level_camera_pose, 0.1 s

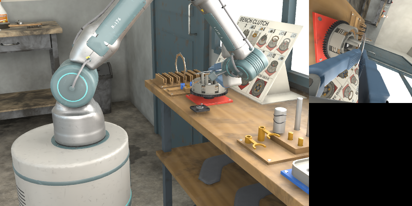R 201 326 1335, -29 28 91, -9 -96 27, 0. Base. Camera 437, -1 31 95, 100 3 0
R550581584471528591491404527000 B500500500

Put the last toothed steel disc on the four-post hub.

R550585584471528591491404527000
